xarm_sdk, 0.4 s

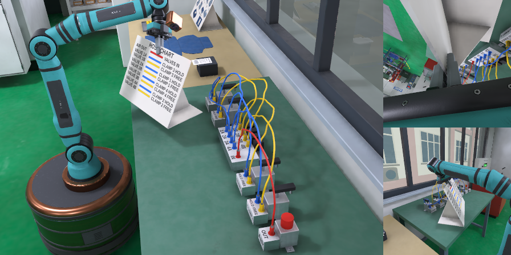R 544 119 332, 19 -63 -75, 46 73 -50, 3. Base. Camera 1271 -1344 1001, -32 77 -55, 94 34 -7
arm.set_servo_cartesian([544.0, 119.2, 331.8, -146.7, 25.4, 163.5])
arm.set_gripper_position(21)
base.move(0.0, 0.0, 0.0)

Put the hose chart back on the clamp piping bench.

arm.set_servo_cartesian([637.0, 27.2, 336.2, -146.6, 26.0, 151.3])
arm.set_gripper_position(30)
base.move(0.0, 0.1, 0.0)
